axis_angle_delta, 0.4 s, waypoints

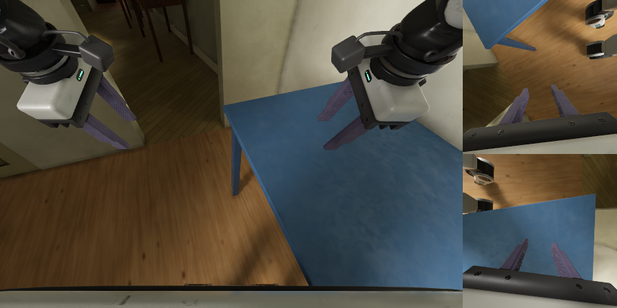R 422 -209 212, 29 0 -96, 96 0 29, 60. L 425 232 210, 29 0 -96, -96 0 -29, 59. Base. Head 0 52. Camera 145 0 479, 62 0 -78, 0 -100 0

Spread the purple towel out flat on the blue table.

right position: 0.0 -0.1 0.0; rotation: -0.15 0.97 -0.20 0.1
left position: 0.0 -0.1 0.0
base: 0.7 -0.1 -12.4
